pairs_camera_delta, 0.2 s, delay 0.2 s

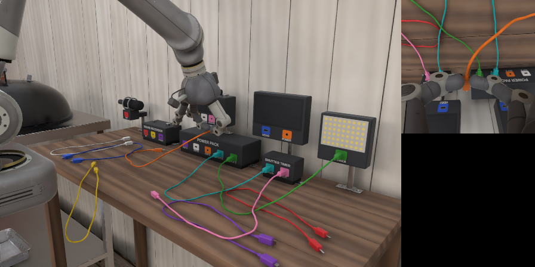R 29 -6 934, 25 84 49, -65 -23 72, 6, tips 0 -18 157, 30 124 158, 0 12 160, -30 126 155. Base. Camera 392, 0 -97 -25

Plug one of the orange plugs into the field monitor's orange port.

position x=+100 y=+11 z=-47 rotation rx=+0.1 ry=-4.9 rz=-1.9 grip=-6 thumb thumb_x=+0 thumb_y=+11 thumb_z=-6 index index_x=+0 index_y=+2 index_z=-2 middle middle_x=+0 middle_y=-20 middle_z=-12 ring ring_x=+0 ring_y=+0 ring_z=+0 | base forward=+0 left=+0 turn_left=+0.0
